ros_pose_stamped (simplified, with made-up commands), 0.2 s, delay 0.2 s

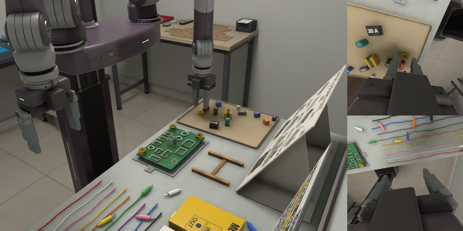R 299 -427 244, 0 1 -100, 0 -100 -1, 94. L 314 181 56, -1 0 -100, -100 -2 1, 35. Base. Camera 833 -740 606, -50 71 -50, 82 57 -2
right_pose: {position: {x: 0.2989, y: -0.4275, z: 0.2436}, orientation: {x: -1.000, y: 0.000, z: 0.001, w: 0.003}}
right_gripper: {position: 0.0940}
left_pose: {position: {x: 0.3139, y: 0.1814, z: 0.0556}, orientation: {x: 0.715, y: -0.699, z: -0.002, w: 0.002}}
left_gripper: {position: 0.0345}
base: {forward: 0.0000, left: 0.0000, turn_left: 0.000}

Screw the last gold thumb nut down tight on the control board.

right_pose: {position: {x: 0.2990, y: -0.4273, z: 0.2436}, orientation: {x: -1.000, y: 0.000, z: 0.001, w: 0.003}}
left_pose: {position: {x: 0.3140, y: 0.1817, z: 0.0414}, orientation: {x: 0.714, y: -0.700, z: 0.001, w: -0.001}}
